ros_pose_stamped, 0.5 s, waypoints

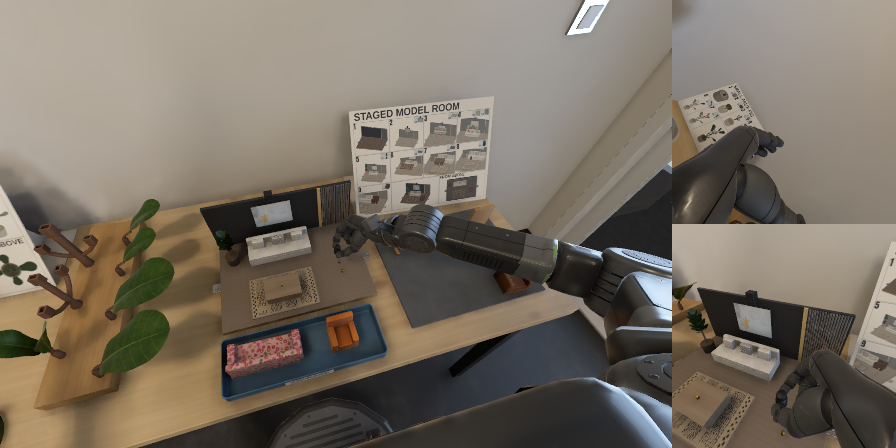R 448 -124 83, -6 57 -82, 99 10 0, 3, tips 16 37 124, 15 66 125, 7 44 67, -10 41 60, -21 41 54. L 248 484 378, 81 -57 13, -57 -82 -4, 96, tips 15 12 123, 21 -106 124, 4 -106 125, -13 -107 122, -28 -104 102. Base. Head -14 50. Camera 64 -19 664, 62 -16 -77, -25 -97 0
right_pose: {position: {x: 0.4479, y: -0.1245, z: 0.0832}, orientation: {x: -0.639, y: -0.708, z: -0.201, w: 0.223}}
right_gripper: {position: 0.0026}
right_thumb: {thumb_x: 0.0160, thumb_y: 0.0373, thumb_z: 0.1238}
right_index: {index_x: 0.0150, index_y: 0.0656, index_z: 0.1247}
right_middle: {middle_x: 0.0069, middle_y: 0.0442, middle_z: 0.0670}
right_ring: {ring_x: -0.0096, ring_y: 0.0412, ring_z: 0.0602}
right_little: {little_x: -0.0211, little_y: 0.0407, little_z: 0.0542}
left_pose: {position: {x: 0.2483, y: 0.4840, z: 0.3778}, orientation: {x: 0.627, y: -0.209, z: 0.720, w: 0.211}}
left_gripper: {position: 0.0960}
left_thumb: {thumb_x: 0.0151, thumb_y: 0.0120, thumb_z: 0.1231}
left_index: {index_x: 0.0211, index_y: -0.1056, index_z: 0.1242}
left_middle: {middle_x: 0.0040, middle_y: -0.1062, middle_z: 0.1253}
left_ring: {ring_x: -0.0126, ring_y: -0.1069, ring_z: 0.1215}
left_little: {little_x: -0.0281, little_y: -0.1044, little_z: 0.1022}
base: {forward: 0.0000, left: 0.0000, turn_left: 0.000}
head: {pan: -0.250, tilt: 0.879}

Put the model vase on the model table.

right_pose: {position: {x: 0.4262, y: -0.0067, z: 0.0745}, orientation: {x: -0.545, y: -0.783, z: -0.170, w: 0.247}}
right_gripper: {position: 0.0000}
right_thumb: {thumb_x: 0.0160, thumb_y: 0.0405, thumb_z: 0.1228}
right_index: {index_x: 0.0154, index_y: 0.0612, index_z: 0.1240}
right_middle: {middle_x: 0.0068, middle_y: 0.0444, middle_z: 0.0669}
right_ring: {ring_x: -0.0098, ring_y: 0.0416, ring_z: 0.0599}
right_little: {little_x: -0.0208, little_y: 0.0408, little_z: 0.0536}
left_pose: {position: {x: 0.2482, y: 0.4838, z: 0.3778}, orientation: {x: 0.628, y: -0.209, z: 0.719, w: 0.211}}
base: {forward: 0.0000, left: 0.0001, turn_left: 0.000}
head: {pan: -0.245, tilt: 0.879}
